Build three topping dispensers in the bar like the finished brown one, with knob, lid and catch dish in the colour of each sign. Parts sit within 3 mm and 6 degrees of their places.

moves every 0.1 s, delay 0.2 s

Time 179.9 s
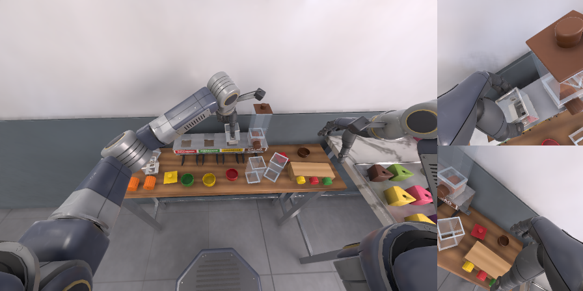C548 R591593332500600500497500600096t515488623i521606624m504606625r487607622l472604602e619587248 L512604364514598487501487401051t515487624i524422625m506421625r490458556l479459551e438578314

Lt503478496r500499499l500499499
hold
hold
L498499499
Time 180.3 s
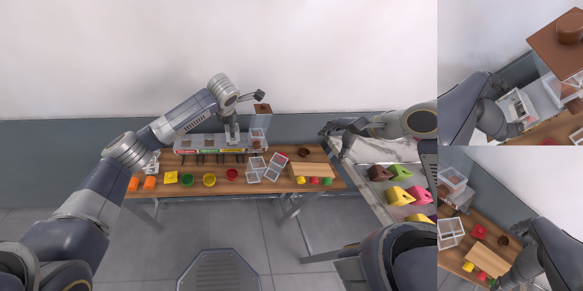C548 R591593332500600500497500600096t515488623i521606624m504606625r487607622l472604602e619587248 L512604364514598487501487401051t516487624i524422625m506421625r490458556l478458551e438579314

L497499499
hold
Lt501478496
hold
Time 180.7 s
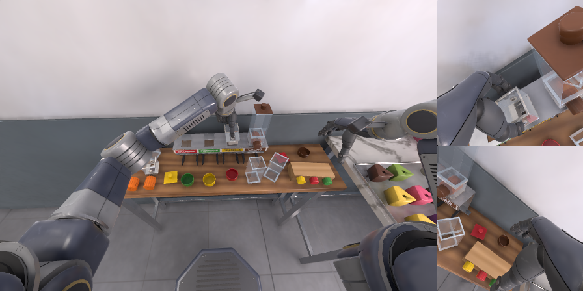C548 R591593332500600500497500600096t515488623i521606624m504606625r487607622l472604602e619587248 L512604364514598487501487401051t516487624i524421625m506421625r490457555l478458551e437579314

hold
L499502500
L498504501501501500500
L495505503
L493505505
L495505503501500500500t500479496
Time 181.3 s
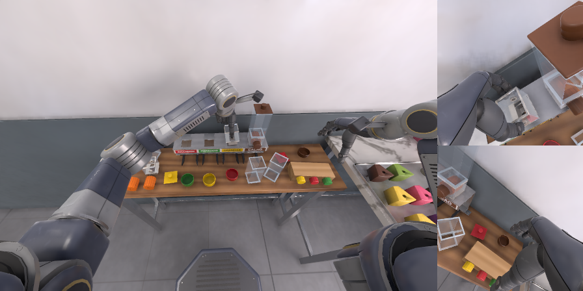C548 R591593332500600500497500600096t515488623i521606624m504606625r487607622l472604602e619587248 L511606365514598487500487401051t516487624i524421625m506421625r490457555l478458551e437580314

L498505500503500502500
L502506496505499505500
L506508493507499507500
L507509493508500508500
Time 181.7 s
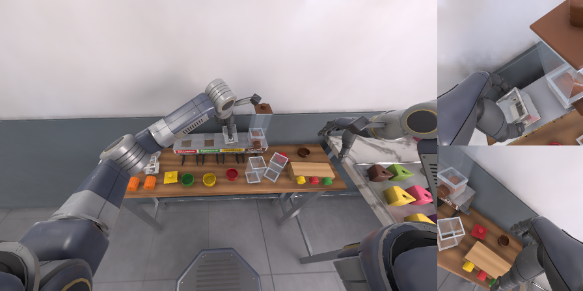C548 R591593332500600500497500600096t515488623i521606624m504606625r487607622l472604602e619587249 L511608366511599491501491400051t516488624i524422625m506422625r490457555l478458551e437581314

L506508493508500508500
L503504494
hold
L499499499
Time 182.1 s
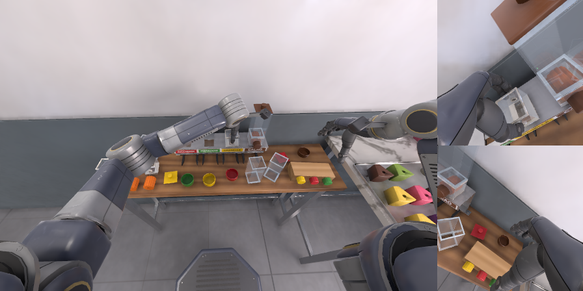C548 R591593332500600500497500600096t515488623i521606624m504606625r487607622l472604602e618587248 L513612364501600501502501400051t515488624i524422625m506422625r490457555l478458551e440581313

hold
Lt501483498i499508499m500507499
L499500499t500494500i500503500m500502500
Lt500501500i500499500m500499500
L499501499t500502500i500498500m500498500
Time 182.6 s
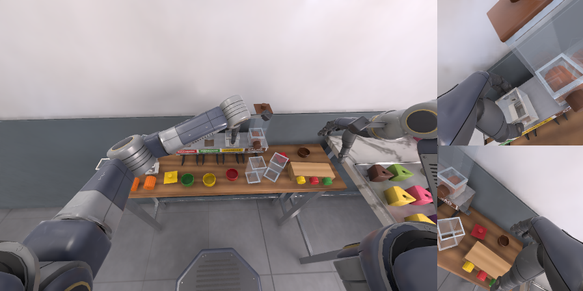C548 R591593332500600500497500600096t515488623i521606624m504606625r487607622l472604602e619587248 L513612364501600501502501400051t515488624i524422625m506422625r490457555l478458551e440581314

Lt500503500i500497500m500497500
Lt500504500i500496500m500496500
L499497499t500505500i500493500m500493500r500500503l500502504
L499488499t500503500r500501504l500501503e500491503
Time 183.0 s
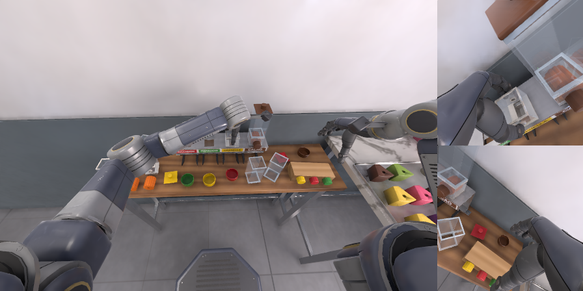C548 R591593332500600500497500600096t515488623i521606624m504606625r487607622l472604602e619587248 L513612364501600500502500400058t515492624i524418625m506418625r490457555l478458551e440581313

L498479498t500497500i500501500m500501500r500502507l501502506
L490476496i500503500m500503500r500501503l500500503
L480478494t500496500r500500502l500500503
L466487489r500500502l500500502
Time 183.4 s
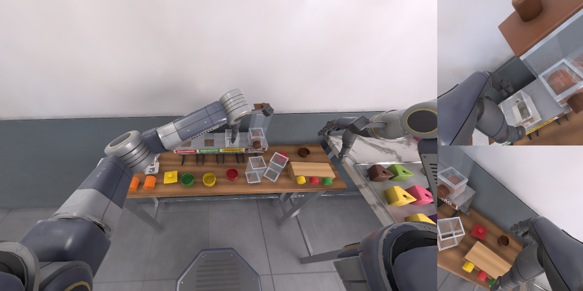C548 R591592332500600500497500600096t515488623i521606624m504606625r487607622l472604602e618587248 L512605363501600501502501400061t515492624i524416625m506416625r490459562l478460556e439577315

L455496485e461507491
L450504483r500500502e456510486
L450509482r500500502l501500501
L451512481
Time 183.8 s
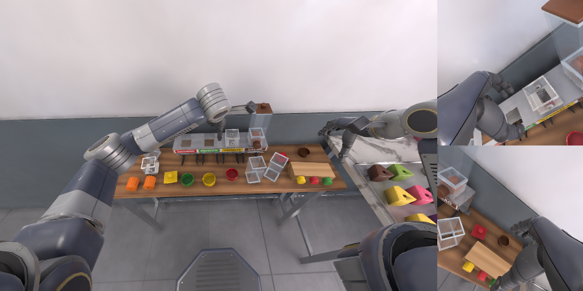C548 R591592332500600500497500600096t515488623i521606624m504606625r487607622l472604602e619587248 L494602358501600501502501400059t515490624i524417625m506416625r490459564l478460558e423580311

L452513480499500501500l500501501
L452512480r500501501l500501501e462515469
L452511481e462514465
L452511482e465514461
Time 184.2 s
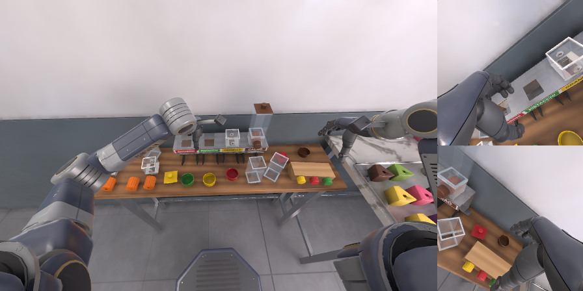C548 R591592332500600500497500600096t515488623i521606624m504606625r487607622l472604602e619587248 L473608350500600501502501400058t515490624i524417625m506416625r490459565l478461560e405588299

L452512482e468515456
L451513482e472515452
L451514482e476515448
L452514483e481514446
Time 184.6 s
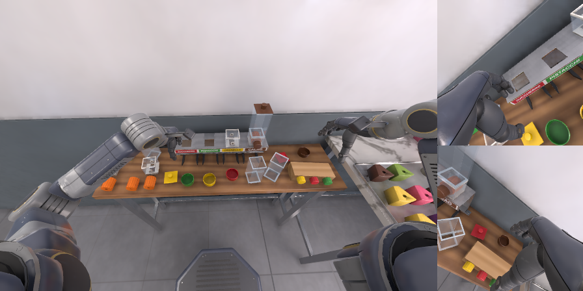C548 R591592332500600500497500600096t515488623i521606624m504606625r487607622l472604602e619587248 L452613343500600500501500400058t515490624i524417625m506416625r490460566l478461560e390595279

L452514483e487512446
L452515483e492511446
L452516484e496509447
L452517484e501507450
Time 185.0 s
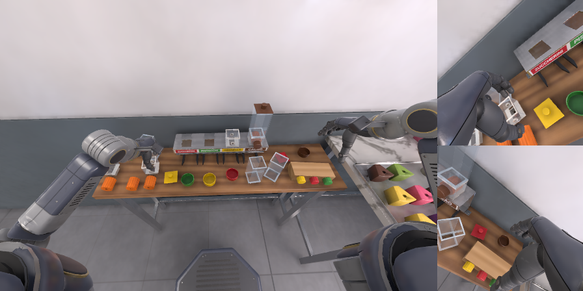C548 R591592332500600500497500600096t515488623i521606624m504606625r487607622l472604602e619587249 L431620336500600500501500400058t515490624i524417625m506416625r490460566l478461560e384601255

L454518484500499501500e504506454
L459522485e508506461
L467524488
L480522493
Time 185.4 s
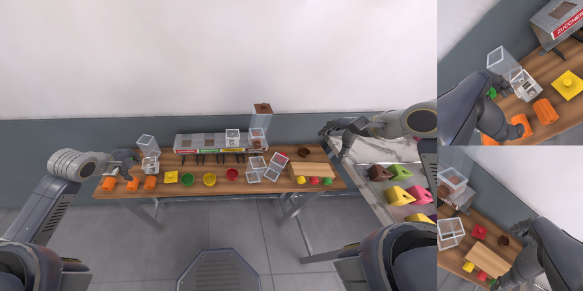C548 R591592332500600500497500600096t515488623i521606624m504606625r487607622l472604602e619587249 L412629330500600500502500400058t515490624i524417625m506416625r490460566l478461560e386604235

L492518496
L498510498
L500503499
hold
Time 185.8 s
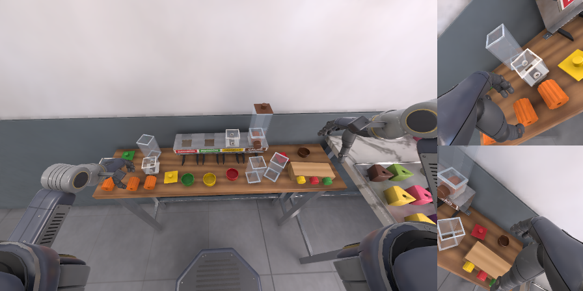C548 R591593332500600500497500600096t515488623i521606624m504606625r487607622l472604602e619587249 L406636328500600500502500400058t515490624i524417625m506416625r490460566l478461560e389607229

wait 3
L501499500
hold
L500500499
hold
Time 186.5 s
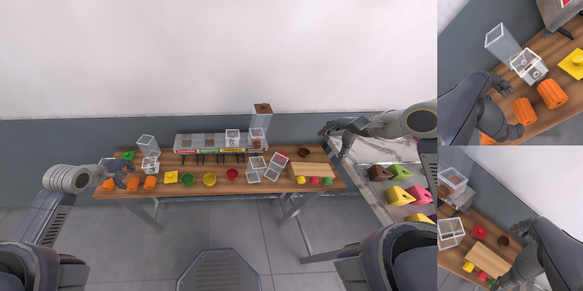C548 R591592332500600500497500600096t515488623i521606624m504606625r487607622l472604602e619587249 L407636328500600500502500400058t515490624i524417625m506416625r490460566l478461560e389607229

hold
L500504499
L500509499
L500511498
L500511498
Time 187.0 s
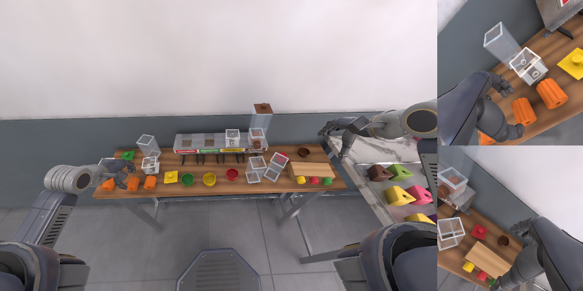C548 R591592332500600500497500600096t515488623i521606624m504606625r487607622l472604602e619587249 L406639328500600500502500400058t515490624i524417625m506416625r490460566l478461560e390608228

L500508499
L500506499
hold
hold
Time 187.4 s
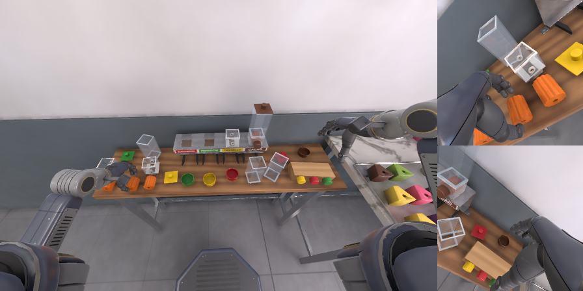C548 R591592332500600500497500600096t515488623i521606624m504606625r487607622l472604602e619587249 L407642328500600500502500400058t515490624i524417625m506416625r490460566l478461560e392609227

hold
L500500500500499500500t500494500i500505500m500505500
hold
L499501499i500505500m500505500
Lt500496500i500505500m500505500
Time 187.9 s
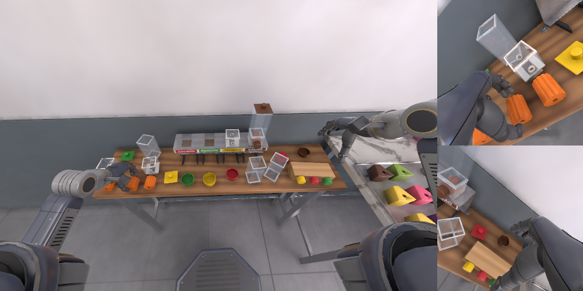C548 R591592332500600500497500600096t515488623i521606624m504606625r487607622l472604602e619587249 L407643328500600500503500400053t515487624i524419625m506419625r490460566l478461560e392610227

L500501499t500496500i500505500m500505500
Li500505500m500505500
L500501499t501500500i500501500m500501500
Lt501492499i500503499m500503499r500500499l500500499
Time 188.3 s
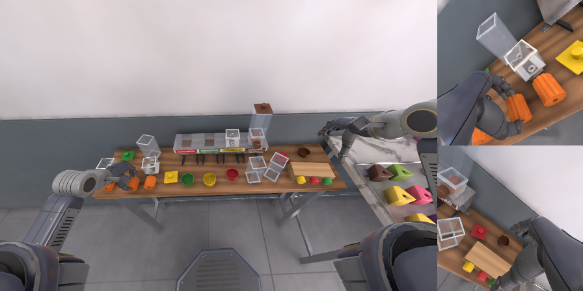C548 R591592332500600500497500600096t515488623i521606624m504606625r487607622l472604602e619587249 L406643328500600500503500400043t515483624i524425625m506425626r490460566l478461560e392610227

Lt501484498i499506499m500507498r500500497l501500497
L500498499t501479496i499509498m500509497
L501489499r500500497l501499497
L504478499501500500500t501480496i499511498m499511497r500500497l501499497
L515468498502500500500r500500497e490492508
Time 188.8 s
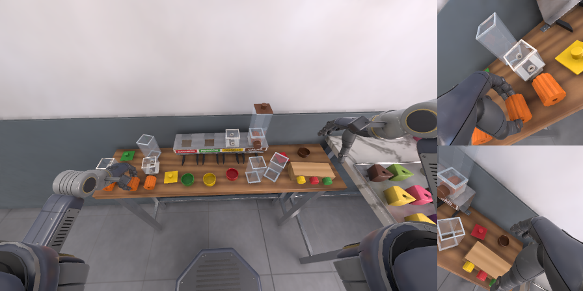C548 R591592332500600500497500600096t515488623i521606624m504606625r487607622l472604602e619587249 L407642328500600500503500400041t515481624i524426625m507425625r490460563l479461557e392609228

L527463498r500500497l500500498e488492516
L537465501502500500500r500499497l500500498e490494526
L542471507502500500500e492496536
L545477512502500500500r500499498l500499498e494496547
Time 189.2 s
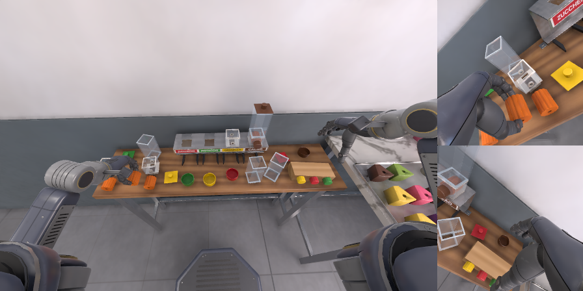C548 R591592332500600500497500600096t515488623i521606624m504606625r487607622l472604602e619587249 L417627328500600503503503400041t515482624i523426625m506426625r490460559l479460554e388606235

L546482516502500500500e498496554
L547483518502500500500e503494558
L547483518502500500500r499499499l500499499e508491559
L547483517502500500500e513488559
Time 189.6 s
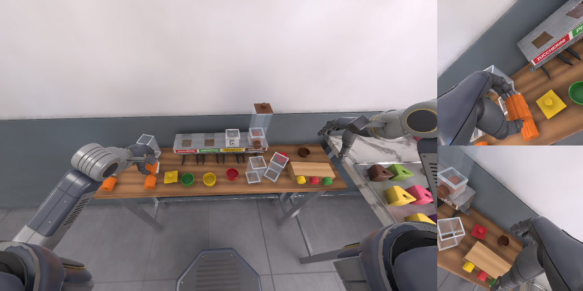C548 R591592332500600500497500600096t515488623i521606624m504606625r487607622l472604602e619587249 L437618335499600506503506400041t515482624i523426625m506426625r491459557l479459552e387604257

L547482516502501500500e518486558
L547482516502501499500r500498499e524485555
L547482516503500499500e529483552
L547482516503500500500e533482548
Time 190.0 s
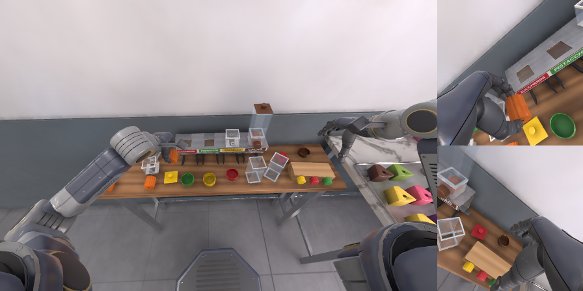C548 R591592332500600500497500600096t515488623i521606624m504606625r487607622l472604602e619587249 L458611342500600508503508400041t515482624i523426625m506426625r490458556l478458551e395598282

L547482516e536481543
L547483517502501500500e539480538
L547484517503501500500e541480533
L547483516503500500500e541481528
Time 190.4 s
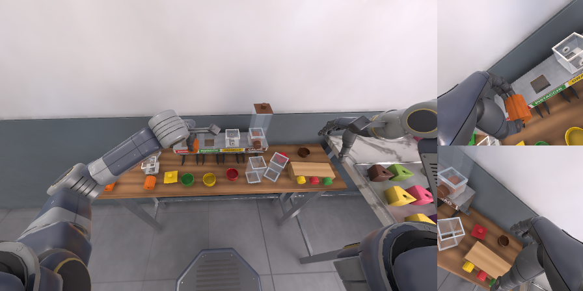C548 R591592332500600500497500600096t515488623i521606624m504606625r487607622l472604602e619587248 L479603350500599511503511401041t515482624i523426625m506426625r490457556l478458551e411590301

L546482516e542480524
L545482516502500499500e542479520
L543482515503501499500
L537487513
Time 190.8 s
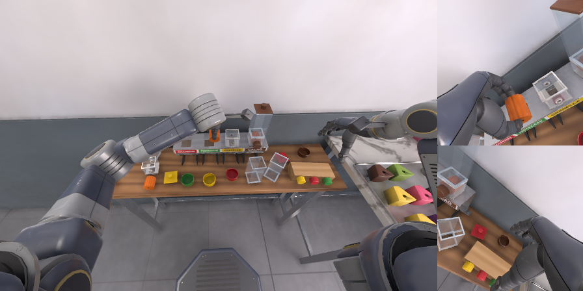C548 R591592332500600500497500600096t515488623i521606624m504606625r487607622l472604602e619587248 L500596357499599514503514401041t515482624i523426625m506426625r490457556l478458551e429580312

L529495510502500500500
L517505506502500500500
L506511502
L500509500
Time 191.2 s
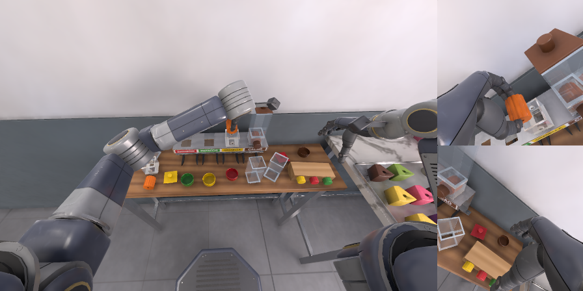C548 R591592332500600500497500600096t515488623i521606624m504606625r487607622l472604602e618587248 L513594362499599516502516401041t515482624i523426625m506426625r490457556l478458551e441576315

L499503499501500499500
hold
L499499498
hold
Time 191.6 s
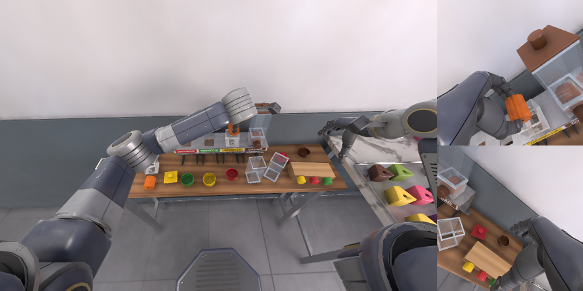C548 R591592332500600500497500600096t515488623i521606624m504606625r487607622l472604602e619587248 L514596363500598517502517402041t515482624i523426625m506426625r490457556l478458551e441578314

L498503499499500501500
L498507498498499501500
L498508497
L499507496
